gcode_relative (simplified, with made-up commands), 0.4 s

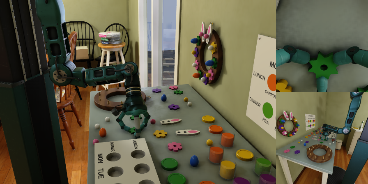R 371 33 -2, 0 0 -100, -53 85 0, 41, tips 0 -30 136, 24 14 136, -25 14 136. Base. Camera 710 -783 521, -34 86 -37, 93 36 -2

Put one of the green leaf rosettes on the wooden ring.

G91 G1 X-0.2 Y-0.1 Z10.2 A0.0 B0.0 C0.0 S25.8
